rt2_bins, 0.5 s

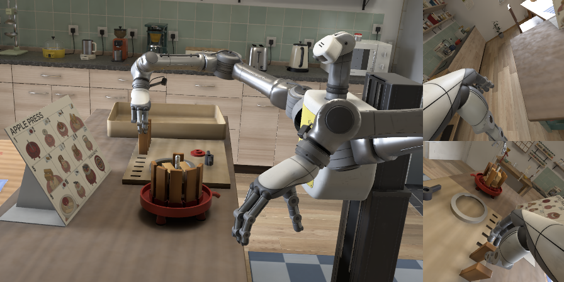R 660 -335 123, 0 0 -100, 1 100 0, 20, tips 16 32 135, 25 69 136, 7 69 135, -11 44 71. L 343 575 212, 0 0 -100, -94 -34 0, 104, tips 9 10 133, 25 -112 135, 6 -113 135, -11 -113 131. Camera 507 1340 625, -6 -95 -31, -100 4 6

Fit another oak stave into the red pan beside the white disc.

0 128 128 128 128 128 128 239 129 134 128 128 122 128 128 123 128 128 128 128 128 128 128 128 128 128 0 128 128 128 128 128 128 128 128 128 128 128 128
